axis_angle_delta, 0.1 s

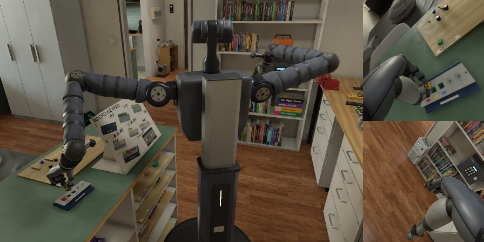R 460 -401 290, 0 0 -100, 100 0 0, 96, tips 15 -12 123, 21 106 124, 4 106 125, -13 107 122, -28 104 102. L -106 614 69, -1 0 -100, -51 -86 0, 3, tips 15 -33 124, 16 -56 125, 7 -45 63, -10 -43 55, -22 -42 51. Base. Camera -983 264 714, 90 -12 -41, -14 -99 -2

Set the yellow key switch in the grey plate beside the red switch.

right position: 0.0 0.0 0.0
left position: -0.3 0.0 -0.3; rotation: 0.54 0.09 0.84 0.2; gripper: 0.0; thumb: 0.1 -1.2 -0.4; index: 0.2 1.1 -0.4; middle: 0.0 0.0 0.0; ring: 0.0 0.1 0.0; little: 0.0 0.0 0.0
base: 0.0 0.0 0.0
